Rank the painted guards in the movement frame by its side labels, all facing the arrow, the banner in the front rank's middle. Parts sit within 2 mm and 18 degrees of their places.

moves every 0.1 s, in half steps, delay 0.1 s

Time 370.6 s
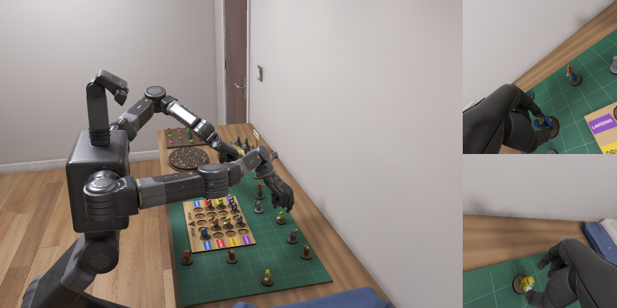C524 R547697570499600500581500442024t515520625i515574626m506544574r490540566l479539560e483639518 L492683626498600510402500482005t515468625i516439625m506456570r490459562l479460556e410617669

L430498417506602501500
L432500417506602499500
L430500419506602497500e469508509
L430500419504602496500e481500504
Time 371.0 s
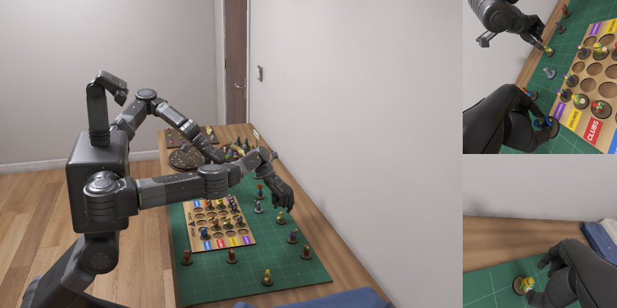C524 R547697570500600500581500442024t515520625i515574626m506544574r490540566l479539560e484639517 L481683612506599513409500541005t515468625i516439625m506456570r490459562l479460556e403619672

L433512423502596496500e496510504
L439546430502590496500e514530503
L448574440502576496500e532536497
L460582456500556498500e537530496
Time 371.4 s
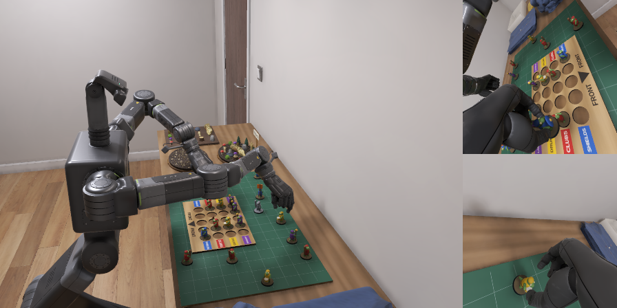C524 R547697570500600500581500442024t515520625i515574626m506544574r490540566l479539560e483639518 L468686597517598510452500588005t515468625i516439625m506456570r490459562l479460556e402621672

L475568471500536498500e529524493
L487546485500518500500e520522496
L495526493500506500500e508516501
L498510498e498512504
